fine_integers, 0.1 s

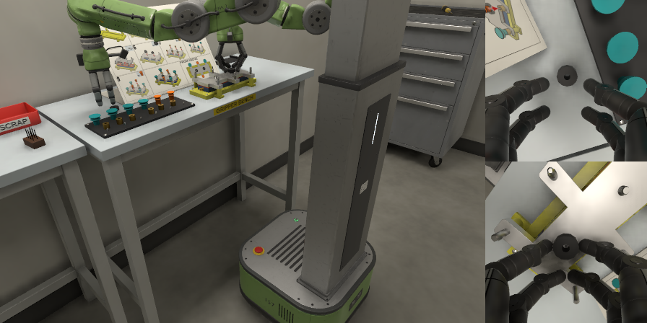R 387 4 922, -1 0 -100, 68 73 -1, 28, tips 19 -22 147, 18 22 147, -18 9 142, -18 -8 142. L 480 452 908, 0 0 -100, -91 42 0, 37, tips 18 26 147, 18 -27 147, -18 -26 147, -18 27 147. Base. Camera -509 877 1258, 60 -62 -51, -72 -69 -2
38677,442,92237,-11538,-29170,102,2771,1907,-2188,14664,1843,2183,14663,-1842,873,14220,-1842,-833,14231,48022,45207,90782,16908,-26447,24,3672,1841,2616,14675,1842,-2656,14665,-1842,-2648,14674,-1842,2663,14657,0,0,0

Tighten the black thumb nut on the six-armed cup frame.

39099,1290,92254,-3930,-31138,9,3318,1907,-2373,14659,1842,2516,14660,-1842,2051,14527,-1842,-2111,14538,47994,45236,90786,16909,-26446,31,3664,1841,2613,14679,1842,-2658,14671,-1842,-2683,14682,-1842,2664,14663,-17,25,2
